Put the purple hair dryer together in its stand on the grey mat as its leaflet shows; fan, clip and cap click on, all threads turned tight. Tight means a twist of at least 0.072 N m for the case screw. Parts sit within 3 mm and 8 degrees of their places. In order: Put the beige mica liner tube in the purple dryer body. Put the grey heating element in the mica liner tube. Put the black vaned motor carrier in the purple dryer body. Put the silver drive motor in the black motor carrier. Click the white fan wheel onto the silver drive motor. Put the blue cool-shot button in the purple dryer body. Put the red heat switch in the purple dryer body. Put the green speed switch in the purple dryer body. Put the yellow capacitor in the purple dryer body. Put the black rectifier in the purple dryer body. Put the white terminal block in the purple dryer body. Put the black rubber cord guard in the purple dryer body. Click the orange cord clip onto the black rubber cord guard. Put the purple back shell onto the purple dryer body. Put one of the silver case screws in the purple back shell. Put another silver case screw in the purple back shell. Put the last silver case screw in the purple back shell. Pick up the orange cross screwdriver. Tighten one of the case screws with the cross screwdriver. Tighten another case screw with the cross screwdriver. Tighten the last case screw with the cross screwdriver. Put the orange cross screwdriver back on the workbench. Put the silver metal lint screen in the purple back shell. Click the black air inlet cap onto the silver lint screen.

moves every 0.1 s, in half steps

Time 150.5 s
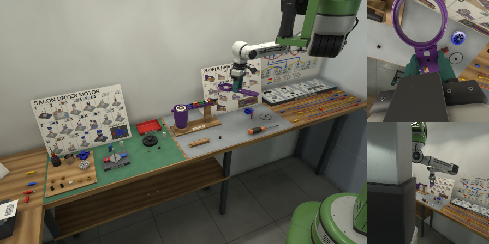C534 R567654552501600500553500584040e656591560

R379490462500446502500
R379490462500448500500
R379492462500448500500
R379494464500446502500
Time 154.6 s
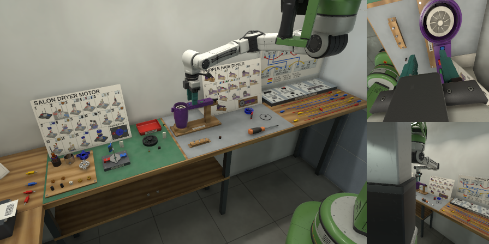C534 R505654521500600500461500592048e585587553

R500514398e461512473
R500534402e461524469
R500550410
R501568426
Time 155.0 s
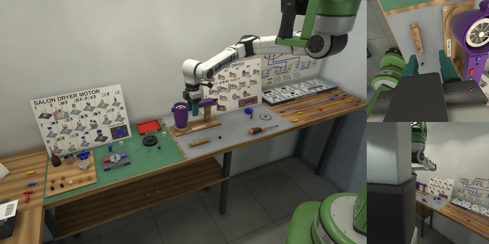C534 R505661501500600500461500592041e577592547

R501582444
R501594462e487552466
R500598476e493548470
R500586488e497542474
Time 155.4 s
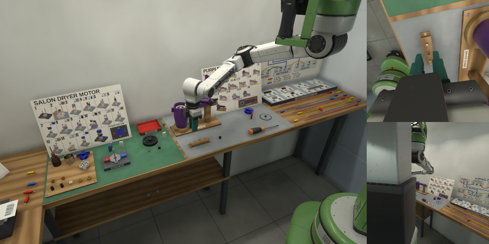C534 R505680492500600500462500592022e574602539

R500566496e502534482
R500540500
R500518500
hold
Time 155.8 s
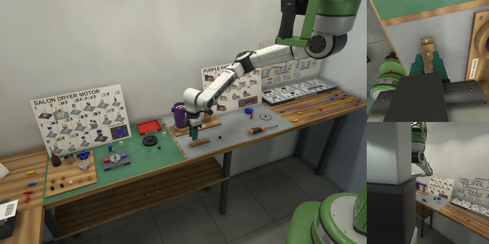C534 R505690491500600500461500592022e574608537

hold
R500516502
R500532502
R500534500
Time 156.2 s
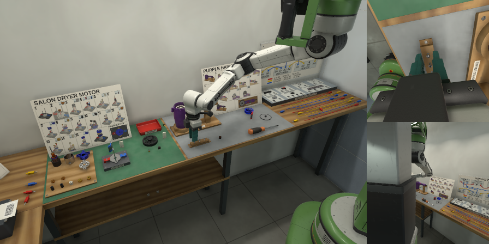C534 R505693491500600500462500592022e574609536

R500522500
R502512500
hold
hold
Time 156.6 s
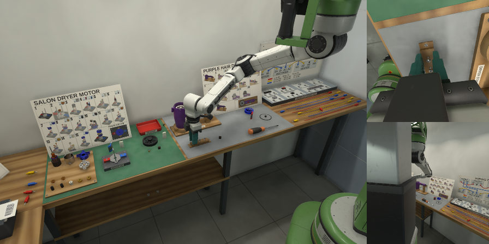C534 R505696491500600500461500592022e574611535

R500498500500500500478
hold
hold
hold
hold
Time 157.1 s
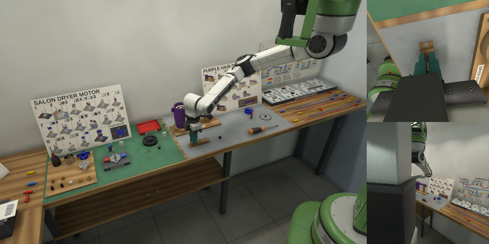C534 R505696491500600500461500592008e574611535

hold
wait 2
R500486500
R500474500
R500472500
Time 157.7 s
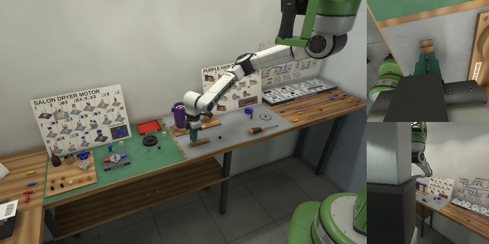C534 R505693491500600500462500592008e575610535

R500476500e496484508
R496460502e494474512
R492438508e494464516
R480416522e492456518
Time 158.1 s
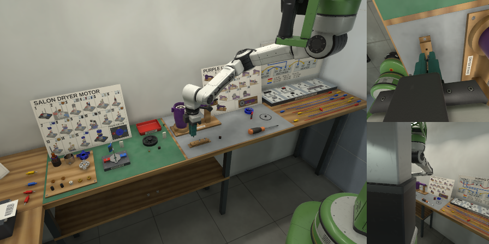C534 R504683493500600500461500592008e574605538

R469404535e488446518
R457404547e484442514
R449412555e480442508
R443422561e476448500
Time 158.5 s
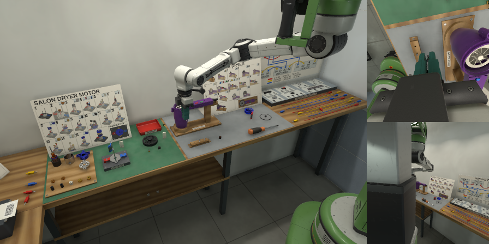C534 R494664503500600500461500592008e571593541

R439428565e476452494
R435436569e472458487
R435448571e466462479
R445474559
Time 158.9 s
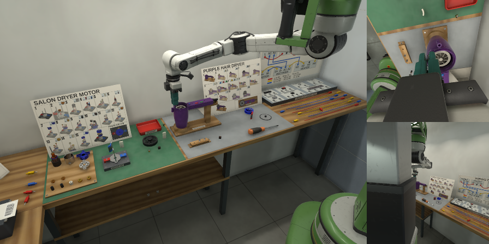C534 R481652517501600500461501592008e565584538

R461496541
R480510520
R492514508
R500510502
